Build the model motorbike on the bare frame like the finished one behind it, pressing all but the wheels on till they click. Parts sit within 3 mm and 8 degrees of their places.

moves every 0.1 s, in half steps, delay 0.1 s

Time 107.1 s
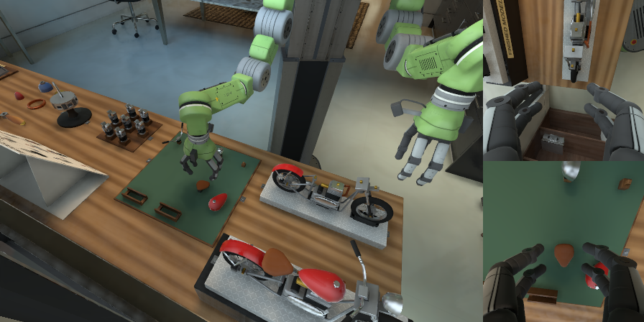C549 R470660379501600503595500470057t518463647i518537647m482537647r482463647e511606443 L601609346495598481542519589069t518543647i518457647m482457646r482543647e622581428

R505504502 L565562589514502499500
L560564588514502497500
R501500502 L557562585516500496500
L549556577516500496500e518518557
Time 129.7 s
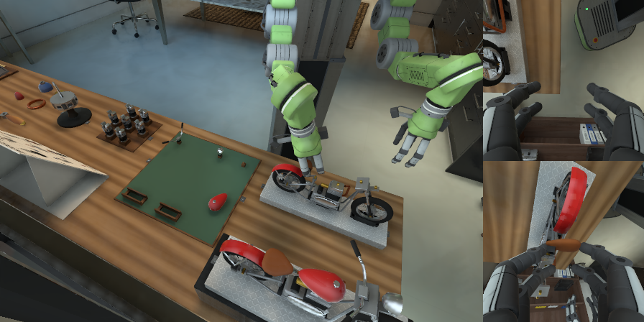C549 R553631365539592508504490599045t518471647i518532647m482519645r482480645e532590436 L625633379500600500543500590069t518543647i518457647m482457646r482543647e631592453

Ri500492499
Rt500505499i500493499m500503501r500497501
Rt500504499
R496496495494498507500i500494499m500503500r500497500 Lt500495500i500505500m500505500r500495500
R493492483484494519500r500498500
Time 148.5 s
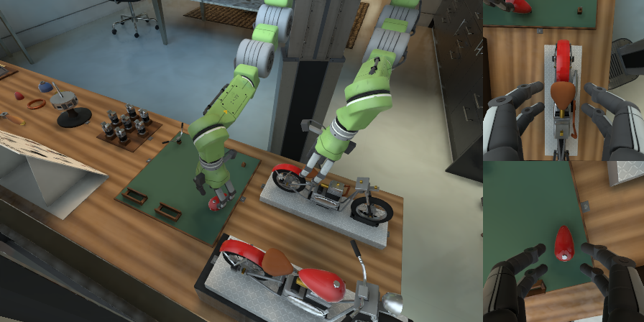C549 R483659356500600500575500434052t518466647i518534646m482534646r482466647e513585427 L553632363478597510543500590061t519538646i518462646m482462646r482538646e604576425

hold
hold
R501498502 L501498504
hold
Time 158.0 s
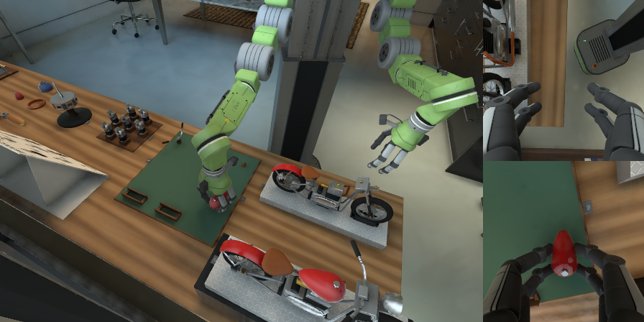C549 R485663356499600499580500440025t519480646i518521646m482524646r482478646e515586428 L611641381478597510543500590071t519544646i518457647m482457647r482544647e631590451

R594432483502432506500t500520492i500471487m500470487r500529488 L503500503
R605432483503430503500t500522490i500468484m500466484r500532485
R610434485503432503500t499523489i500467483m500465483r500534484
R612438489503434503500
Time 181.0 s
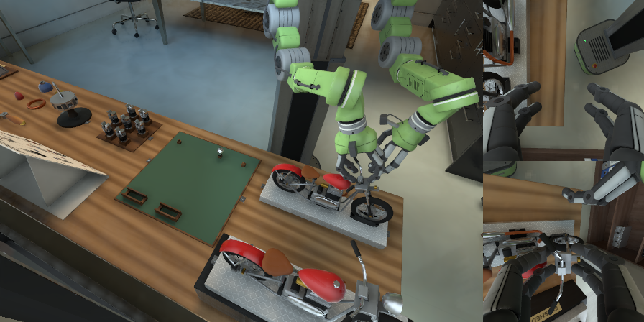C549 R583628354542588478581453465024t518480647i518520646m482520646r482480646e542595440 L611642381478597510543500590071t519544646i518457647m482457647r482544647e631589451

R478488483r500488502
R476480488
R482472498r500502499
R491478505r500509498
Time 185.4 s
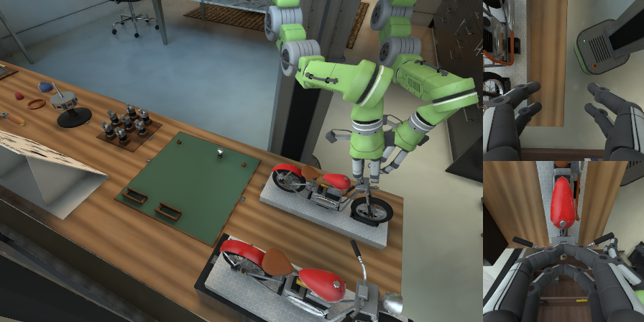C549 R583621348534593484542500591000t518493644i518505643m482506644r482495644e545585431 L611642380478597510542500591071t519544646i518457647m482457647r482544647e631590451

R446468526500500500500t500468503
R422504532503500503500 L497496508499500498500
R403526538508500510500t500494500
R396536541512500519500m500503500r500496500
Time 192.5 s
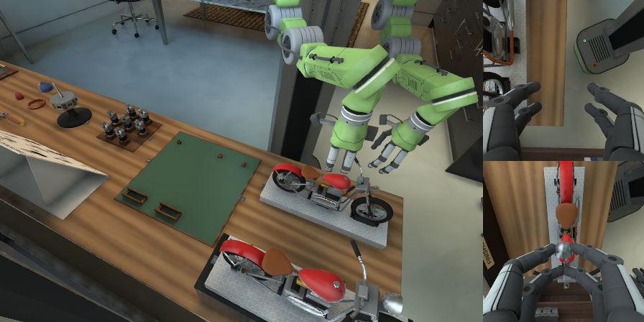C549 R571619353509600497542499591019t518483646i518518646m482506642r482495642e548575426 L611642381478597510543500590071t519544646i518457647m482457647r482544647e631590451

R592488466490500485500
R573504474490500487500
R545522484494500490500
R519532493
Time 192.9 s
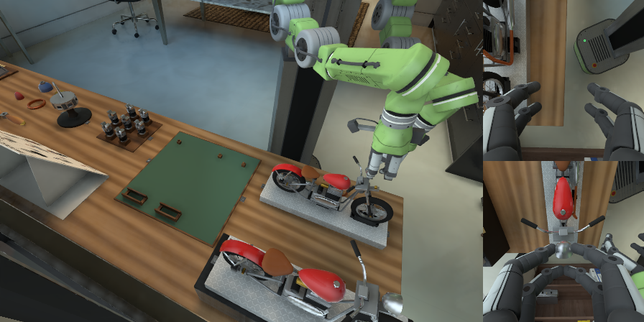C549 R590617346518598491541500591019t518483646i518518646m482506642r482495642e554575422 L611642381478597510543500590071t519544646i518457647m482457647r482544647e631590451

R504524499
R498508501
hold
hold
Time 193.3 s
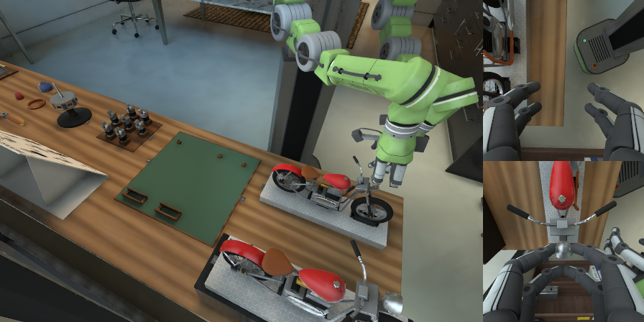C549 R592622345520598491541500591019t518483646i518518646m482506642r482495642e554577422 L611642381478597510543500590071t519544646i518457647m482457647r482544647e631590451

hold
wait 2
R496498501
hold
hold
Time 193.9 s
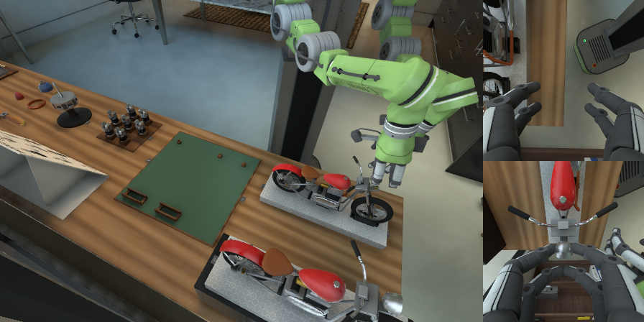C549 R591622345520598491541500591019t518483646i518518646m482506642r482495642e554577422 L611642381478597510543500590071t519544646i518457647m482457647r482544647e631590451

hold
R499500503
R501502502
R503506501
R503508501
R503508501
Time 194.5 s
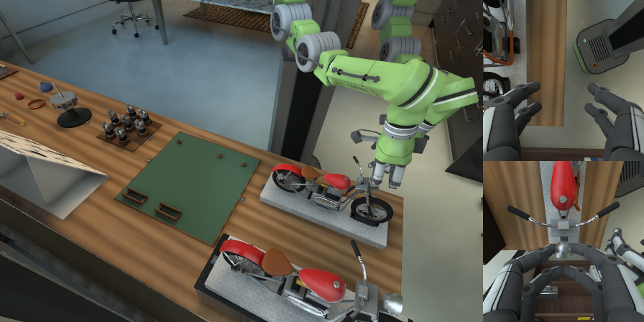C549 R592623344520598491541500591019t518483646i518518646m482506642r482495642e554577422 L611642381478597510543500590071t519544646i518457647m482457647r482544647e631590451

R504508500
R504510500
R502510499
R500504500
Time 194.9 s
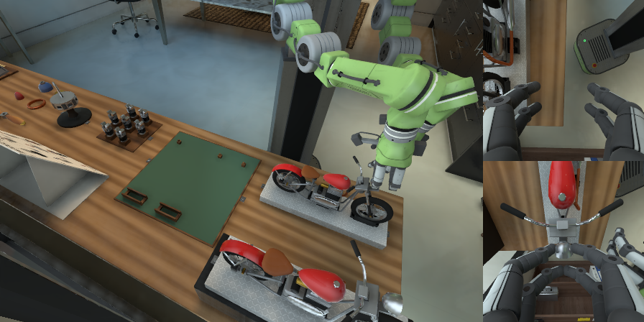C549 R593624344520598491541500591019t518483646i518518645m482506642r482495642e555577422 L611642381478597510543500590071t519544646i518457647m482457647r482544647e631590451

hold
R501504502
hold
Rt500513495i500481493m500491496r500509496
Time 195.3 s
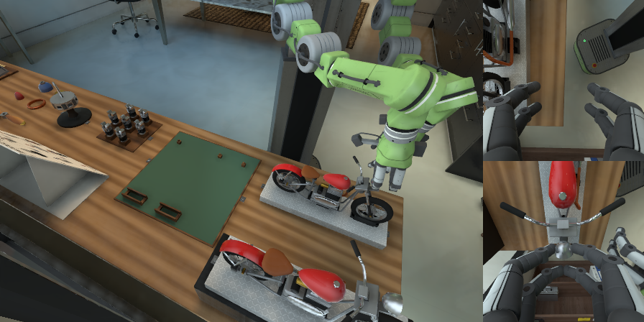C549 R593624344520598491541500591019t518483646i518518645m482506642r482495642e555577421 L611642381478597510543500590071t519544646i518457647m482457647r482544647e631590451

Rt500504499i500493498m500497499r500503499
Rt500499500i500501500m500501500r500499500
Rt500499500i500501500m500501500r500499500
Rt500498500i500501500m500502500r500498500
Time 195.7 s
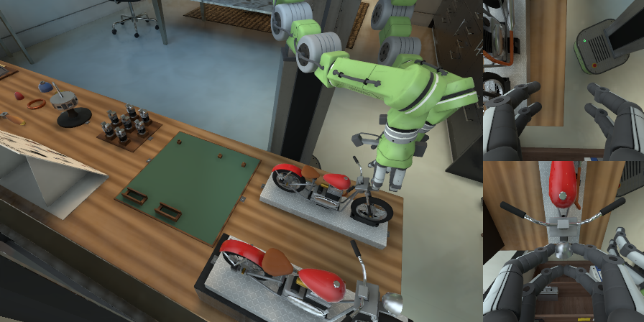C549 R593624344520598491541500591022t518481646i518520646m482507642r482493642e555577421 L611642381478597510543500590071t519544646i518457647m482457647r482544647e631590451

Rt500498500i500502500m500502500r500498500
Rt500494500i500506500m500508501r500492501
Rt500491500i500510500m500516503r500484503
Rt500493500i500508500m500517503r500483503
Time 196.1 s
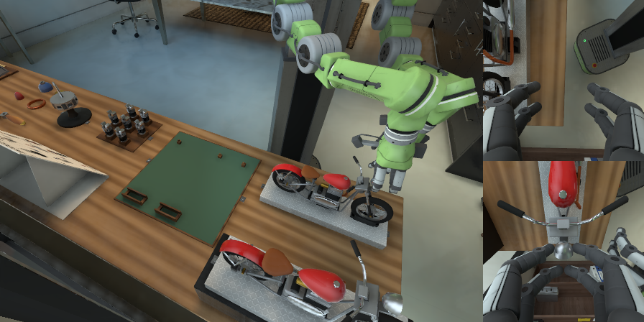C549 R593625344520598491541500591030t518477646i518524646m482512643r482489643e555578422 L611642381478597510543500590071t519544646i518457647m482457647r482544647e631590451

Ri500503501m500513503r500487503
Ri500500501m500508502r500492502
Rt500499500
hold
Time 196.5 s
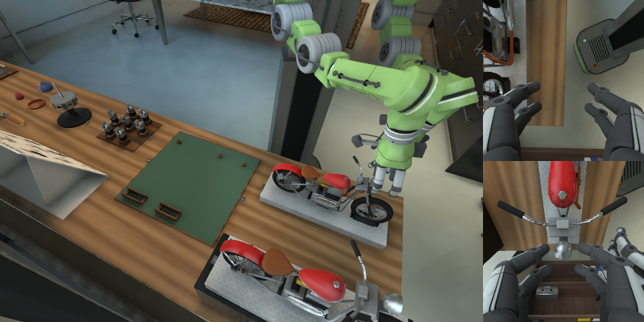C549 R593625344520598491541500591041t518472646i518529647m482527646r482473646e555578422 L611642381478597510543500590071t519544646i518457647m482457647r482544647e631590451

hold
R491484505m500501500r500499500
R487472510
R487470510501502502500
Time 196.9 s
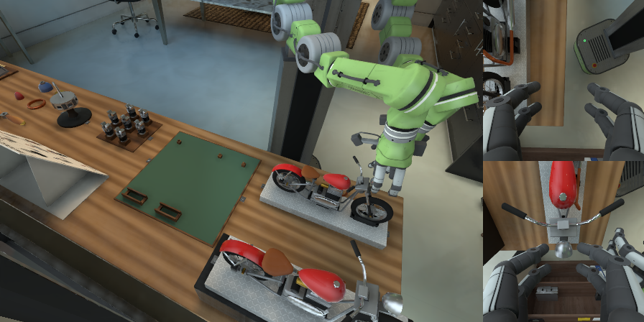C549 R592622344520597490541501591041t518471646i518529647m482528647r482472647e554577422 L611642381478597510543500590071t519544646i518457647m482457647r482544647e631590451

R488474509
R491484505501502502500
R497494503
hold
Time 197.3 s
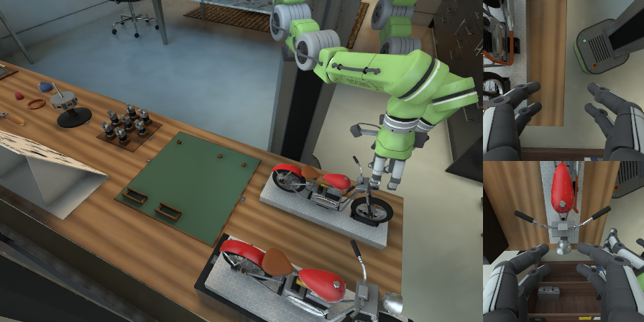C549 R590619345519598491543501590041t518471646i518529647m482529647r482471647e554576422 L611642381478597510543500590071t519544646i518457647m482457647r482544647e631590451

hold
Rt500502500i500497500m500497500r500503500
Rt500504500i500495500m500495500r500505500
Ri500494500
Rt500504500i500494500m500495500r500505500
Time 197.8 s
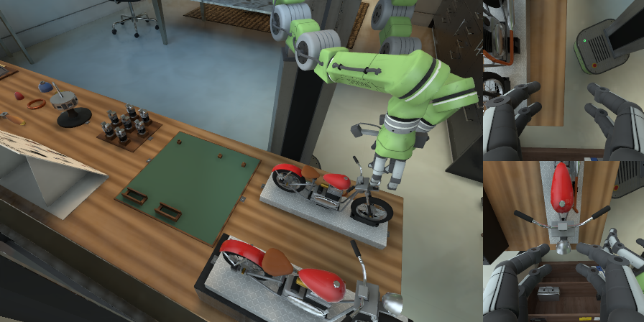C549 R590619345519598491543501590036t518474646i518525647m482526647r482474647e554576422 L611642381478597510543500590071t519544646i518457647m482457647r482544647e631590451

Rt500504500i500494500m500495500r500505500
Rt500504500i500494500m500495500r500505500
Rt500504500i500494500m500495500r500505500
Rt500504500i500494500m500495500r500505500
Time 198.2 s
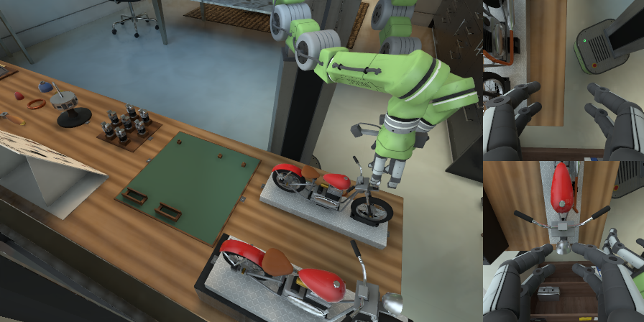C549 R590619345519598491543501590024t518478646i518519647m482520647r482480647e554576422 L611642381478597510543500590071t519544646i518457647m482457647r482544647e631590451

Rt500504500i500494500m500495500r500505500
Rt500504501i500494500m500495500r500505500
Rt500504501i500494500m500495500r500505500
Rt500504500i500494500m500495500r500505500
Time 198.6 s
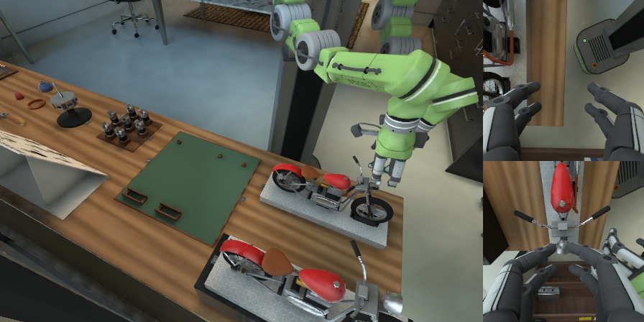C549 R590619345519598491543501590012t518483647i518512647m482515647r482485647e554576422 L611642381478597510543500590071t519544646i518457647m482457647r482544647e631590451

Rt500506500i500494500m500495500r500505500
Rt500506500i500495500m500495500r500505500
Rt500505500m500495500r500505500
Rt500506500m500495500r500505500
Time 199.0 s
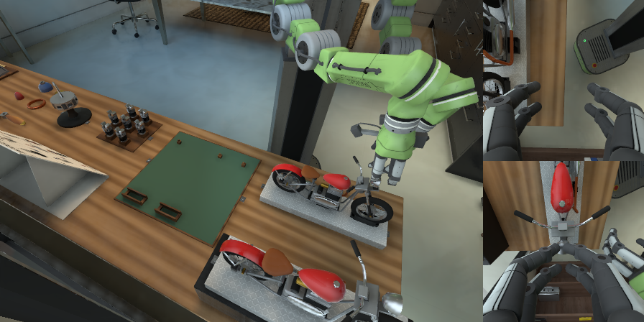C549 R590619345519598491543501590000t518490647i518506647m482509647r482491647e554576422 L611642381478597510543500590071t519544646i518457647m482457647r482544647e631590451

Rt500502499i500498499m500499499r500501499
R501504502t500513494i500481490m500483491r500518491
R503508501t500519489i500472483m500473484r500527484
R504510500t500512494i500482491m500483492r500517492
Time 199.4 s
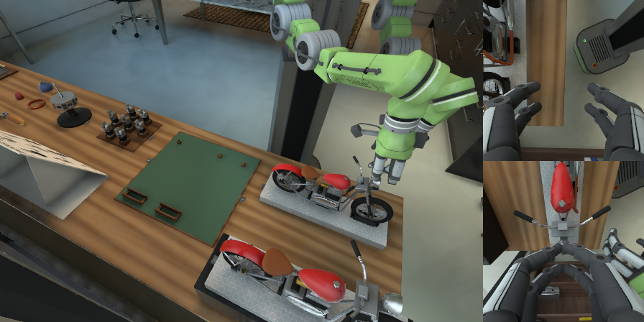C549 R590619345519598491543500590000t518493646i518504646m482506646r482495646e554576422 L611642381478597510543500590071t519544646i518457647m482457647r482544647e631590451

R503516501t500504498i500494497m500494498r500505498
R503522501t500502499i500497499m500497499r500503499
R504526500
R506530500r500503498
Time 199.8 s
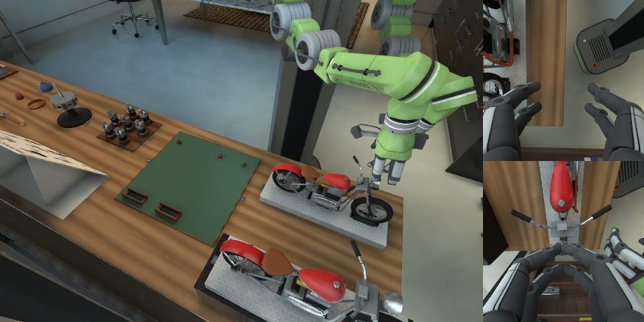C549 R591620345518598490543501590000t518491647i518503644m482506646r482494646e554576422 L611641382478597510543500590071t519544646i518457647m482457647r482544647e631590451

R506536500t500520489i500476486m500473483r500527483
R506540500t500517492i500480491m500479488r500521488
R506544500t500512495i500485495m500486493r500515493
R506546498t500507498i500491499m500493497r500508497
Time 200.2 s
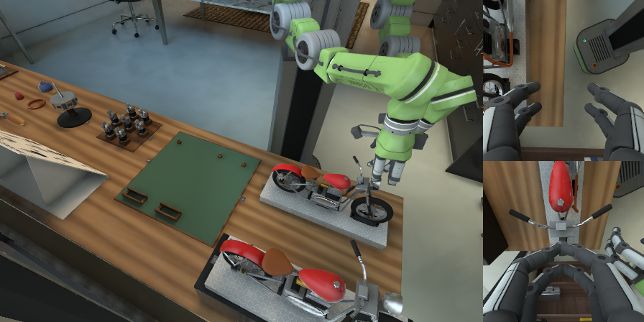C549 R591620346518598489543502590000t518491646i518503644m482505645r482495645e555577422 L611641382478597510543500590071t519544646i518457647m482457647r482544647e631590451

Rr500507497
Rt500508498m500492497r500508497
hold
hold
R501522497506498498500t500504499i500495501m500496498r500504498
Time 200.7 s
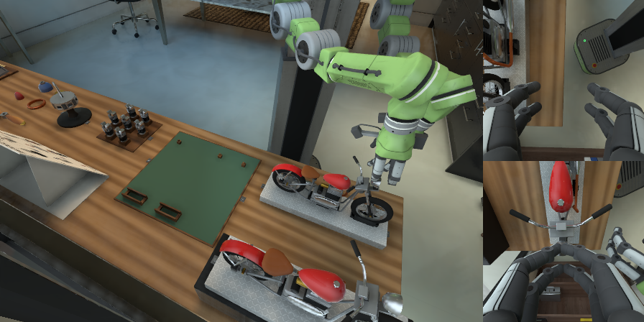C549 R591620346518598489544503590000t518492646i518503644m482506646r482494646e555577422 L611641382478597510543500590071t519544646i518457647m482457647r482544647e631590451

R497498499t500489501i500513504m500512501r500488501
R491468499t500472500i500534503m500530501r500470501
R489436504t500468499i500540501m500536500r500464500
R491412510
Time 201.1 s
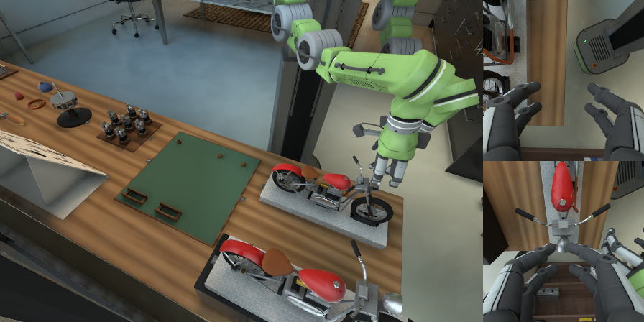C549 R590614344518598492543500590044t518468647i518528648m482529648r482471648e554573421 L612642380478597511543500591071t519544646i518457647m482457647r482544647e631590451

R494406513m500514499
R497424508t500497500
R499448503i500502500
R499476498m500501500
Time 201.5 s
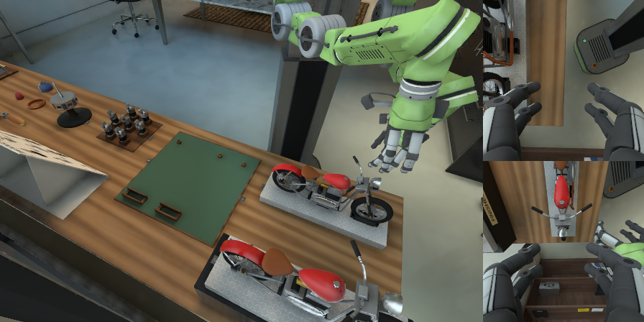C549 R589598346519598491543500590069t518457646i518543646m482542646r482457646e554565420 L611641381478597510543500590071t519544646i518457647m482457647r482544647e631590451

hold
hold
R500498504
hold
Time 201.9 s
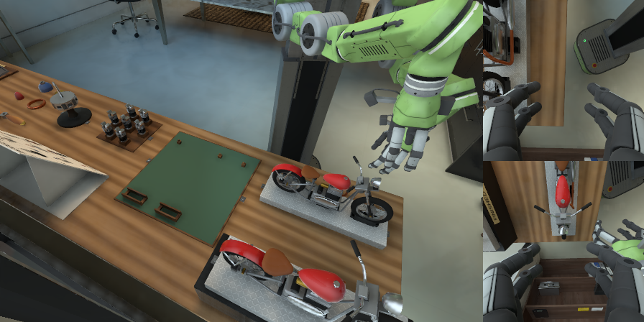C549 R589597345519598491543500590069t518457647i518543646m482543646r482457646e554564420 L611642381478597510543500590071t519544646i518457647m482457647r482544647e631590451

hold
R500498504
hold
R499500503
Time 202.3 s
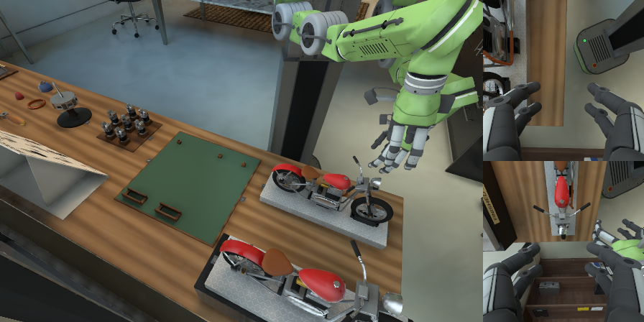C549 R589597346519598491543500590069t518457647i518543646m482543646r482457646e554564420 L611642381478597510543500590071t519544646i518457647m482457647r482544647e631590451

hold
hold
hold
hold
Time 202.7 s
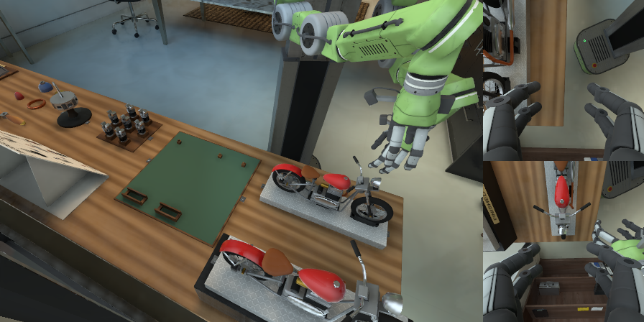C549 R589597346519598491543500590069t518457647i518543646m482543646r482457646e554564420 L611642381478597510543500590071t519544646i518457647m482457647r482544647e631590451

hold
hold
hold
hold
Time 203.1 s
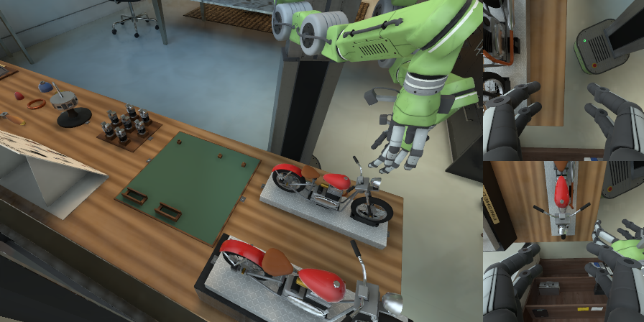C549 R589597346519598491543500590069t518457647i518543646m482543646r482457646e554564420 L611642381478597510543500590071t519544646i518457647m482457647r482544647e631590451

done
